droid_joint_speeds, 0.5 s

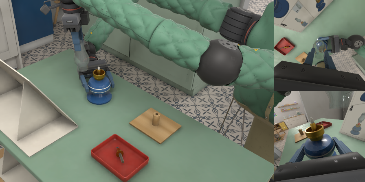R joints 107 81 -122 112 -3 44 -102, 674 -363 56, 23 96 -17, 97 -24 0, 88. L joints 105 -15 -83 56 104 -105 -146, 737 -386 237, -8 7 -99, -64 -77 0, 31. Torso joints 450. Camera 1161 485 761, -50 -63 -59, -81 58 6

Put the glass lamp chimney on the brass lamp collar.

[0.00, 0.00, 0.00, 0.00, 0.00, 0.00, -0.01, 0.33, 0.07, 0.07, -0.17, 0.26, 0.29, 0.06, 0.17, 0.82, 0.002]
